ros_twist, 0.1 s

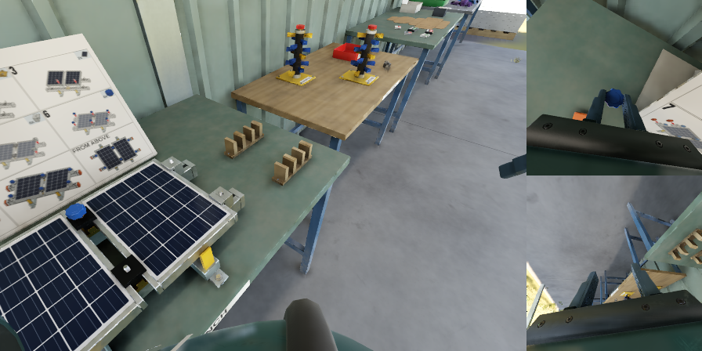R 439 -351 261, 51 0 -86, -2 100 -1, 60. L 154 794 90, 8 53 -84, 98 -20 -4, 30. Base. Head 8 43. Camera 111 12 505, 72 11 -68, 15 -99 0

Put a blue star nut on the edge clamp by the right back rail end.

right_twist: {linear: {x: 0.000, y: 0.000, z: 0.000}, angular: {x: 0.00, y: 0.00, z: 0.00}}
right_gripper: {position: 0.060}
left_twist: {linear: {x: 0.188, y: -0.199, z: 0.045}, angular: {x: -0.11, y: 0.02, z: -0.51}}
left_gripper: {position: 0.000}
cmd_vel: {linear: {x: 0.000, y: 0.000}, angular: {z: 0.00}}
head: {pan: 0.00, tilt: 0.00}
